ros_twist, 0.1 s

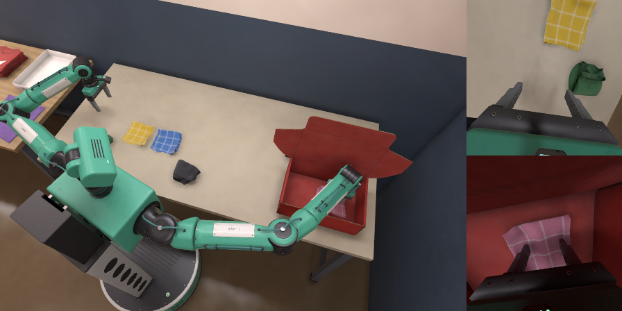R 613 -714 838, 1 0 -100, 26 -96 0, 62. L 418 452 960, 1 -9 -100, -97 -26 1, 90. Base. Camera -82 -613 2019, 46 28 -84, 53 -85 1

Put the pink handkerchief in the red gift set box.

right_twist: {linear: {x: 0.006, y: -0.022, z: 0.000}, angular: {x: 0.03, y: 0.05, z: 0.00}}
right_gripper: {position: 0.070}
left_twist: {linear: {x: 0.000, y: 0.000, z: 0.000}, angular: {x: 0.00, y: 0.00, z: 0.00}}
left_gripper: {position: 0.090}
cmd_vel: {linear: {x: 0.000, y: 0.000}, angular: {z: 0.00}}
